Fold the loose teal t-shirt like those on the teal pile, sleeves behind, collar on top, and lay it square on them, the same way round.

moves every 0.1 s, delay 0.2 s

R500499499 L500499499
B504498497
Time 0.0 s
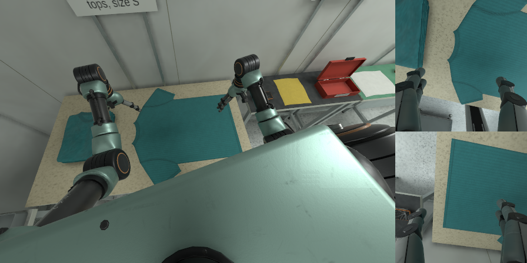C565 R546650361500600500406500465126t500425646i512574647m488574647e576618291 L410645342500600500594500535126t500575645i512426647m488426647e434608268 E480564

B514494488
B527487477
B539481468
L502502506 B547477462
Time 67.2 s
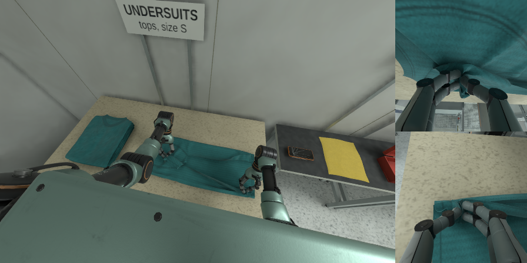C558 R565696283476583449404487523000t500492643i512510645m488509645e563629236 L453695331490585448598500480000t500507642i512491645m488491645e447620286 E512557

R502500500t500488502i500509501m500510501 Lt500512503i500490502m500490502
R502500500t500489503i500507501m500508502 L500500500t500511503i500492502m500492502
R502499499t500484503i500512502m500514502 Lt500517503i500485502m500486502
R502499500t500493501i500506501m500506501 L500500500t500506501i500494501m500495501
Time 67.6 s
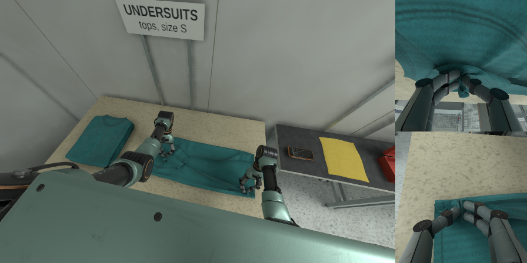C558 R565696283476583449404487523017t500483645i512517646m488517646e564629236 L453695331490585448598500480015t500517645i512484646m488484646e448619287 E512557

R502500500t500492500i500508500m500508500 Lt500508500i500491500m500492500
R502500500 L500499500
R502497499502500499500t500497500m500503500 L500497499502500500500
R501494499504500499500 L499495498504500499500i500498500
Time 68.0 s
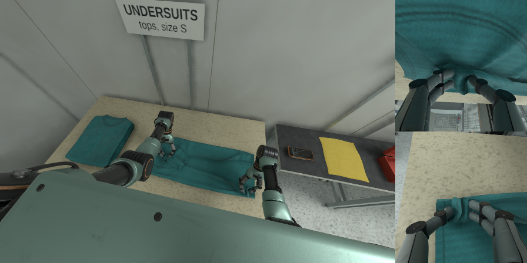C558 R566696283476583449404487523033t500475645i512524646m488524647e565629237 L453695332490585448598500480031t500525646i512476647m488477647e448619288 E512557

R500490498507500498500 L499491495506500499500
R500487497509500497500 L499488494508500499500
R500485497511501497500 L499487494510500498500
R500486498511501497500 L499487494510500498500
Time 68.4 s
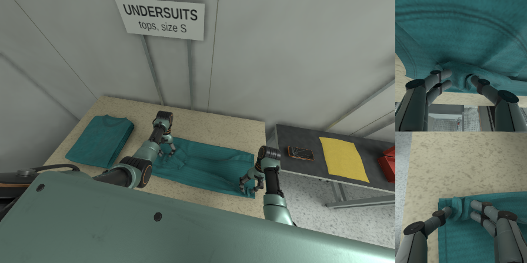C558 R567693283479588457403488522035t500474645i512526646m488525647e563630230 L453692331491589455598501480035t500527645i512475647m488475647e446623280 E512557

R501486498511501497500 L499486494509500498500
R501486499511500497500 L499486494509500498500
R501486499511500497500 L499487495509500498500
R500486498510500497500 L499488495509500498500
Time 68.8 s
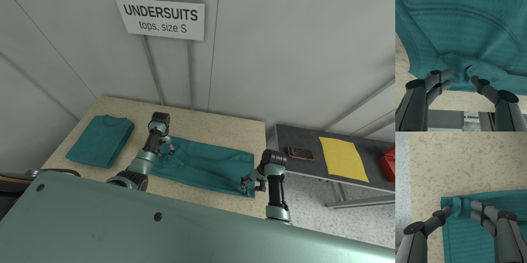C558 R567687283483595475403488521035t500474645i512526646m488525647e562630221 L453686329494595471598500480035t500527645i512475647m488475647e442627269 E512557

R500489498508501497500 L499491496507500498500
R500493499505501498500 L499494497505500499500
R500497499502500499500
hold
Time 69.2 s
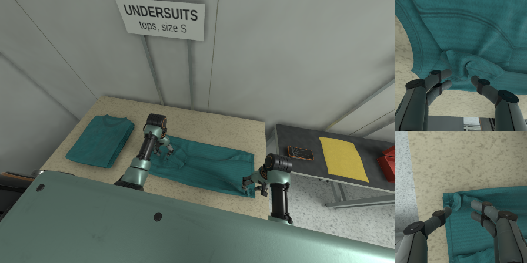C558 R568683283486598485403490521035t500474645i512526646m488525647e561630215 L452683328496598480598500480035t500527645i512475647m488475647e440629262 E512557

L500499499
hold
hold
L500499499
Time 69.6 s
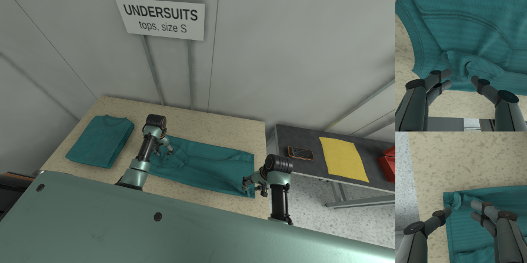C558 R567683283487598485403490520035t500474645i512526646m488525647e560630214 L452683328496598480598500480035t500527645i512475647m488475647e440629262 E512557

hold
hold
L500499498
hold
hold
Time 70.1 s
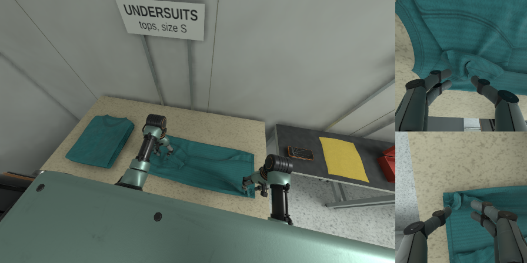C558 R567683283487598485403490520035t500474645i512526646m488525647e560630214 L452683328496598480598500480035t500527645i512475647m488475647e440629262 E512557

hold
R499500497t500508500i500492500m500491500 L499500497t500492500i500509500m500505500
R499500494t500503499i500498499m500497499 L499500493t500489500i500510500
R498500490501500500500t500513496i500491498m500490497 L498499488501500500500t500495500i500506500m500505500
R497500486501500499500t500505500i500496500m500495500 L498499484t500495500i500505500m500505500
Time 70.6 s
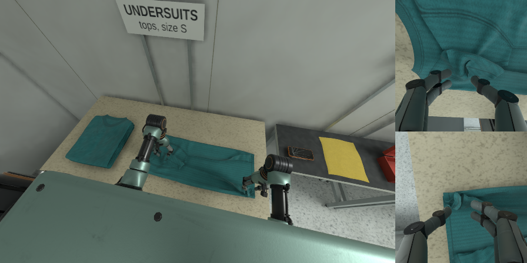C558 R567683283487598485403490520029t500477646i512523646m488522647e560630213 L452683327496598480598500480029t500524646i512478647m488477647e439629260 E512557

R497501484t500503501i500497501m500497501 L497500481502500499500m500505500
R496502483t500500502i500498501m500498501 L497501480t500499500i500501500m500501500
R497503482501500499500t500501501i500496501 L497503480501500500500t500494498i500505498m500504499
R497505483t500510497i500493498m500492498 L497505480501500500500t500499500i500501500m500502500
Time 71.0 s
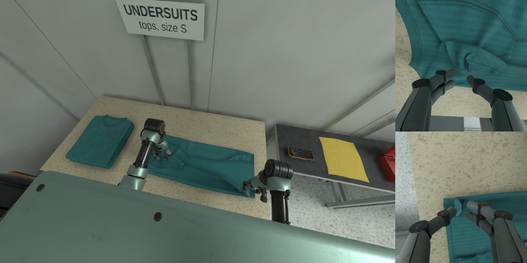C558 R566684277487598486403490520018t500483645i512519646m488517646e558629207 L451683321496598482598500480017t500517646i512484647m488482647e437630252 E512557

R497506484t500501500i500498500m500499500 L498507481
R497508485500500499500 L498509482502500499500
R497510488 L498511486
R498512492501500499500 L498513490502500500500
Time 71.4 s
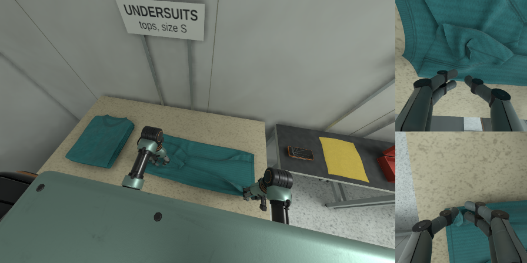C558 R565686270488598486402491520009t500487644i512514646m488513646e556627200 L450686313496599483598500480013t500515645i512485647m488484647e436630244 E512557

R499514497501500499500 L499515496
R500514500 L500515499501500500500
R500511502 L501513501
R501506502 L501508502501500500500
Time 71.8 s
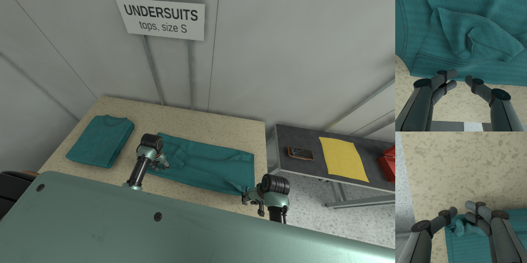C558 R564692268490599487402493520014t500484645i512515646m488515646e555626198 L450693310497599486598500480014t500516645i512485647m488485647e436630241 E512557

R501503502501500499500 L500504503
R501501503 L500500504501500500500
R501499506 L501499507
R502499509 L502499511501500499500
